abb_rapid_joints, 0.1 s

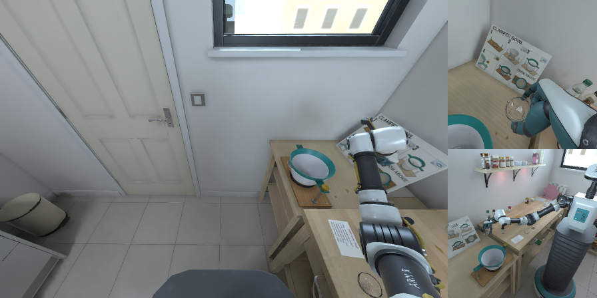R joints 37 39 72 1 -84 72, 536 -618 251, 29 0 -96, 12 -99 3, 35, tips 14 12 124, 15 78 125, 7 45 63, -10 43 56, -22 42 51. Torso joints 428. Base. Head 0 41. Camera 84 -4 719, 75 0 -67, 0 -100 0
MoveAbsJ [36.8,38.9,72.3,1.5,-83.6,71.9], vmax, fine, tool0;
g_MoveTo 34.8;
Set_thumb [14.3,11.8,124.3];
Set_index [14.7,77.9,125.3];
Set_middle [6.5,45.3,62.8];
Set_ring [-10.3,42.7,55.6];
Set_little [-22.2,41.6,50.6];
Set_torso [428.5];
Set_base [0.0,0.0,0.0];
Set_head [0.0,41.2];

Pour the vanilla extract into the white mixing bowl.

MoveAbsJ [36.1,39.6,73.2,2.3,-83.8,72.2], vmax, fine, tool0;
g_MoveTo 19.6;
Set_thumb [15.4,25.8,123.1];
Set_index [16.2,65.6,124.1];
Set_middle [6.6,45.4,62.8];
Set_ring [-10.4,43.0,55.4];
Set_little [-21.7,41.6,50.9];
Set_base [-17.6,-7.6,-2.2];
